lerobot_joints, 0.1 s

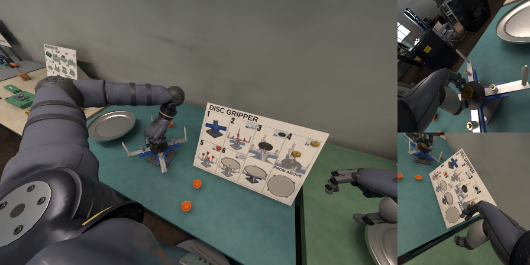R joints 47 66 -24 139 86 -83 18, 379 -201 246, 1 0 -100, 70 71 1, 46, tips 15 16 124, 24 77 126, 6 77 125, -10 40 66, -22 39 59. L joints 99 66 -112 107 102 -111 -161, 370 388 119, -1 -1 -100, 93 -37 -1, 24, tips 10 -28 123, 24 -69 125, 6 -64 124, -10 -43 56, -22 -42 51. Torso joints 722. Base. Head 30 46. Camera 119 38 585, 60 35 -72, 50 -87 0
{"right_j1.pos": 47.4, "right_j2.pos": 66.0, "right_j3.pos": -24.5, "right_j4.pos": 139.0, "right_j5.pos": 86.2, "right_j6.pos": -83.4, "right_j7.pos": 17.9, "right_grip.pos": 48, "right_thumb_x.pos": 15.0, "right_thumb_y.pos": 16.2, "right_thumb_z.pos": 124.5, "right_index_x.pos": 24.2, "right_index_y.pos": 76.9, "right_index_z.pos": 125.7, "right_middle_x.pos": 6.2, "right_middle_y.pos": 77.3, "right_middle_z.pos": 125.1, "right_ring_x.pos": -9.7, "right_ring_y.pos": 40.1, "right_ring_z.pos": 65.8, "right_little_x.pos": -21.6, "right_little_y.pos": 38.8, "right_little_z.pos": 59.4, "left_j1.pos": 99.1, "left_j2.pos": 65.8, "left_j3.pos": -112.1, "left_j4.pos": 106.8, "left_j5.pos": 102.4, "left_j6.pos": -111.0, "left_j7.pos": -160.7, "left_grip.pos": 25, "left_thumb_x.pos": 10.0, "left_thumb_y.pos": -28.3, "left_thumb_z.pos": 123.3, "left_index_x.pos": 24.5, "left_index_y.pos": -69.4, "left_index_z.pos": 125.3, "left_middle_x.pos": 5.6, "left_middle_y.pos": -64.4, "left_middle_z.pos": 124.4, "left_ring_x.pos": -10.0, "left_ring_y.pos": -42.6, "left_ring_z.pos": 56.1, "left_little_x.pos": -22.0, "left_little_y.pos": -42.1, "left_little_z.pos": 50.6, "t1.pos": 721.9, "forward.pos": 0.0, "left.pos": 0.0, "turn_left.pos": 0.0, "pan.pos": 29.9, "tilt.pos": 46.0}

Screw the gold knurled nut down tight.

{"right_j1.pos": 47.7, "right_j2.pos": 65.6, "right_j3.pos": -24.7, "right_j4.pos": 139.0, "right_j5.pos": 86.0, "right_j6.pos": -83.7, "right_j7.pos": 18.1, "right_grip.pos": 47, "right_thumb_x.pos": 14.5, "right_thumb_y.pos": 16.7, "right_thumb_z.pos": 124.4, "right_index_x.pos": 24.2, "right_index_y.pos": 76.9, "right_index_z.pos": 125.7, "right_middle_x.pos": 6.2, "right_middle_y.pos": 77.4, "right_middle_z.pos": 125.1, "right_ring_x.pos": -9.7, "right_ring_y.pos": 40.1, "right_ring_z.pos": 65.9, "right_little_x.pos": -21.4, "right_little_y.pos": 38.8, "right_little_z.pos": 59.5, "left_j1.pos": 99.3, "left_j2.pos": 66.0, "left_j3.pos": -112.0, "left_j4.pos": 106.8, "left_j5.pos": 101.6, "left_j6.pos": -111.1, "left_j7.pos": -161.3, "left_grip.pos": 9, "left_thumb_x.pos": 14.8, "left_thumb_y.pos": -57.3, "left_thumb_z.pos": 112.3, "left_index_x.pos": 21.5, "left_index_y.pos": -48.4, "left_index_z.pos": 118.3, "left_middle_x.pos": 6.0, "left_middle_y.pos": -52.6, "left_middle_z.pos": 118.8, "left_ring_x.pos": -10.1, "left_ring_y.pos": -42.8, "left_ring_z.pos": 56.1, "left_little_x.pos": -21.6, "left_little_y.pos": -42.1, "left_little_z.pos": 50.5, "t1.pos": 722.0, "forward.pos": 0.0, "left.pos": 0.0, "turn_left.pos": 0.0, "pan.pos": 29.8, "tilt.pos": 46.0}
